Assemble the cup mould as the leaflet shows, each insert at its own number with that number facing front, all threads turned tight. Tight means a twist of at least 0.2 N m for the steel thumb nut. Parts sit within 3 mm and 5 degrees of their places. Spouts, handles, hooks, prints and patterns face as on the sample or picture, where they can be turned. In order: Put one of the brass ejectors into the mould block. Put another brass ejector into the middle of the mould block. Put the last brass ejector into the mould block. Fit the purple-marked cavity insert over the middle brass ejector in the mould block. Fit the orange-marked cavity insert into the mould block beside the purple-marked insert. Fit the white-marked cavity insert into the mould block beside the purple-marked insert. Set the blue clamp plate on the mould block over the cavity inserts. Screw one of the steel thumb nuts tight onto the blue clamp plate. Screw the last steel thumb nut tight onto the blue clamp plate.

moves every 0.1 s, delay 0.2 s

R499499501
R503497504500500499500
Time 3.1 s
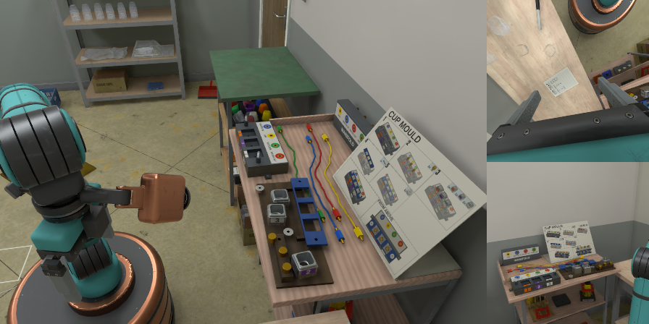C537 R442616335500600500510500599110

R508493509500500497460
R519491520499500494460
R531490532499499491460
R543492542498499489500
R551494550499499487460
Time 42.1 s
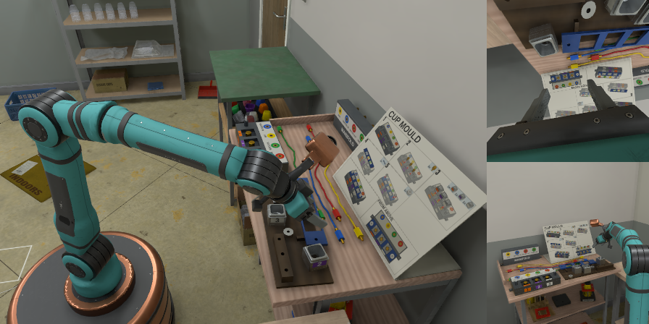C537 R551662404566573518475499597072

R502541491499499500500
R500525496
hold
R499505500500500500500
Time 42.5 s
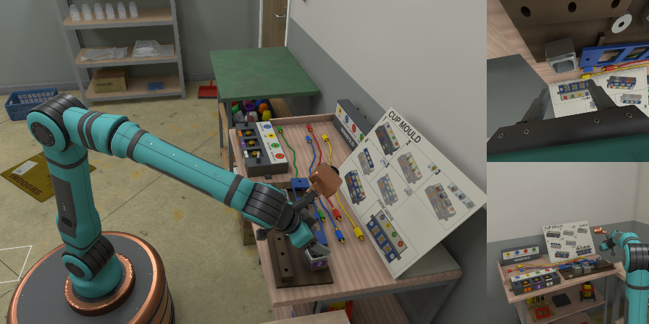C537 R553677397566573518474500597072

R499501501
hold
hold
hold
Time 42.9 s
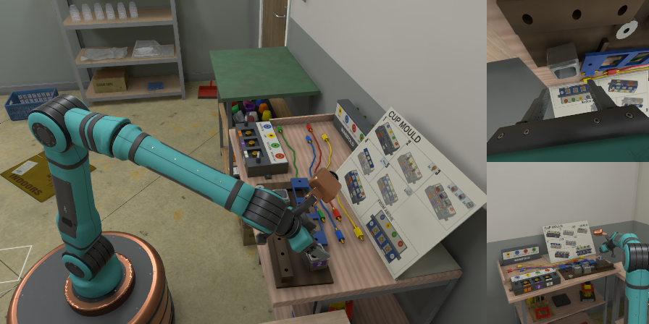C537 R553680397566573518474500597072

hold
R499498502
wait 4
R499505501
R499512501
R499520501
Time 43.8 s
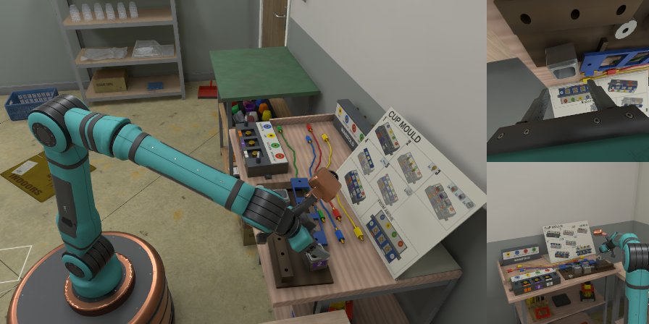C537 R553680397566573518474500597072

R499525501
R498524501
R498521501
R498514501
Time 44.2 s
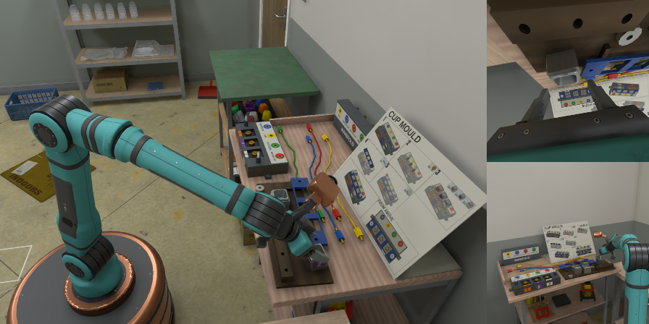C537 R553684397566573518474500597072

R499507501
hold
R499500501500500500460
R499499501500500500460
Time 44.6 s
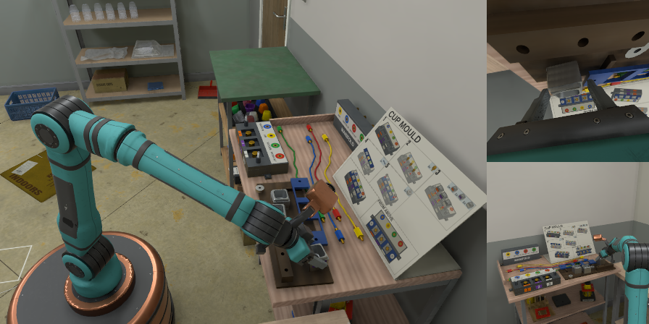C537 R553690397566573518474500597072

R499499501500500500460
R499499501500500500490
R499499500500500500490
R499499500500500500490
hold
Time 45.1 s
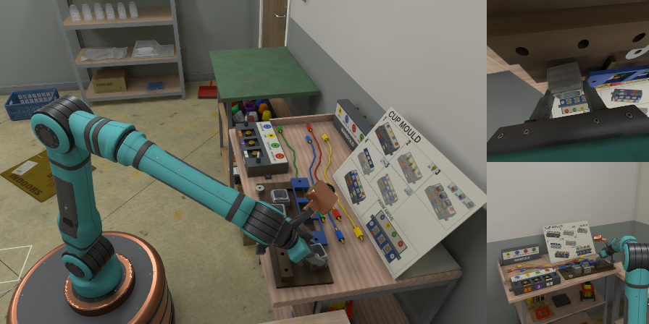C537 R553690397566573518474500597053

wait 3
R499490501500501500500
R499479502500503500500
R498460507500507500500
R495445514500512500500
R491437527500517500500
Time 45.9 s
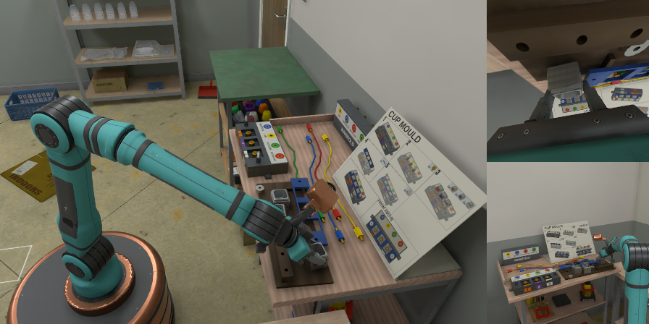C537 R553688397566573517475500597053

R486439540500521499500
R482448552499524499500
R479460562499525499500
R477472569499526499500
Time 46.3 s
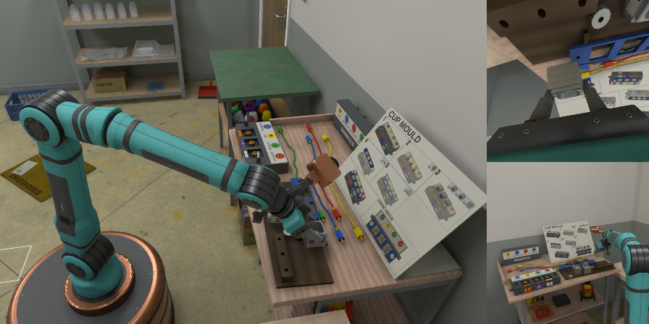C537 R550671405568573506492500600053

R476482572500525499500
R476489574500525499500
R475494574500524499500
R475496575500524499500
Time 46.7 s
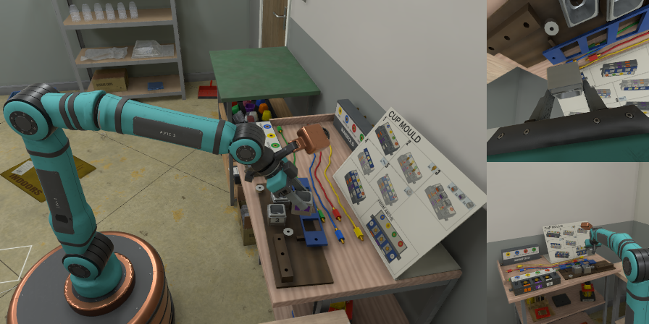C537 R544663425567573487518501598053

R475497575500524499500
R475498575500524499500
R475497575500524499500
R474498575500524499500
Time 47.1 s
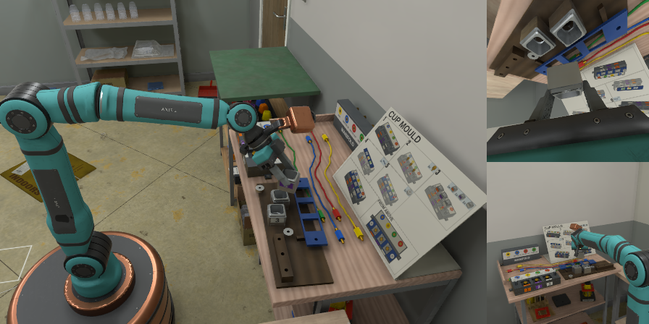C537 R537663447562573471541501591053

R474498576500525499500
R474499576500525500500
R474498576500525500500
R474499576501525500500
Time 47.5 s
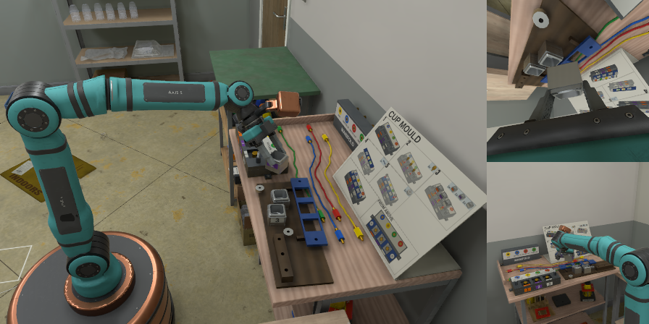C537 R529663469554572457562500578053

R474499576501525500500
R474501577500525500500
R474503577500525501500
R474508576500526501500
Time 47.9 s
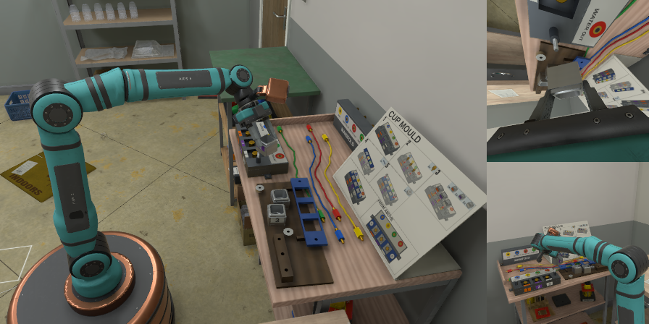C537 R522662492542572445580499560053

R474515574500526501500
R477526566500526501500
R480536556500524501500
R486539539501519501500
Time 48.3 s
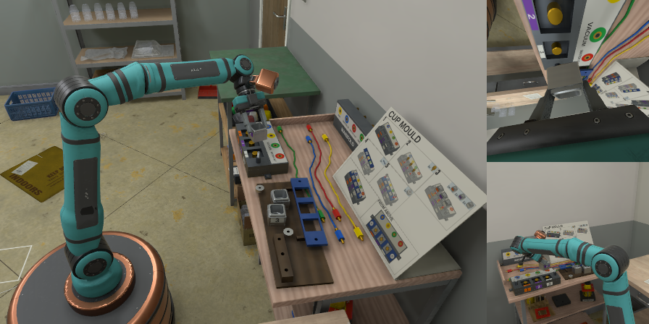C537 R515665515527572436593499538053

R491535522501513501500
R496523509501508501500
R498512502
hold
